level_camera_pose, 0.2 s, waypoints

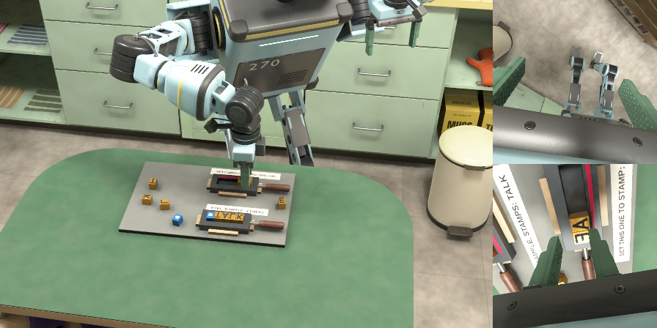R -20 1120 1298, 0 100 1, 11 -1 99, 32. L 350 935 1583, 0 100 0, -96 0 -30, 110. Camera 1181, -1 64 77, 100 2 0
R495780575500600501511499599032 L588734646500600500404500470110

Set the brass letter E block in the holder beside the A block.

R502780570500600501505499600032
